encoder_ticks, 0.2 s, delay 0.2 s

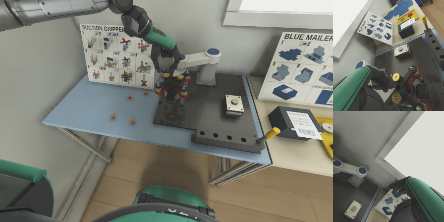R joints 117 45 -53 94 77 -114 42, 478 -213 498, 0 -1 -100, 100 0 0, 96, tips 15 -12 123, 21 106 124, 4 106 125, -13 107 122, -28 104 102. L joints 116 49 -104 97 117 -53 -26, 529 102 214, 1 0 -100, -38 92 -1, 32, tips 15 -23 125, 23 -70 125, 6 -71 125, -10 -40 65, -21 -39 60. Torso joints 230. Base. Head 11 45. Camera 139 16 481, 59 14 -80, 19 -98 -3
3376,2556,1446,3118,2928,747,2528,96,15,-12,123,21,106,124,4,106,125,-13,107,122,-28,104,102,3369,2607,861,3157,3377,1441,1751,32,15,-23,125,23,-70,125,6,-71,125,-10,-40,65,-21,-39,60,230,0,0,2048,2174,2559

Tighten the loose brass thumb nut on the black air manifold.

3376,2556,1446,3118,2928,747,2528,96,15,-12,123,21,106,124,4,106,125,-13,107,122,-28,104,102,3353,2606,855,3163,3360,1455,1754,32,15,-23,125,23,-70,125,7,-70,125,-10,-40,66,-22,-39,59,230,0,0,2048,2174,2559
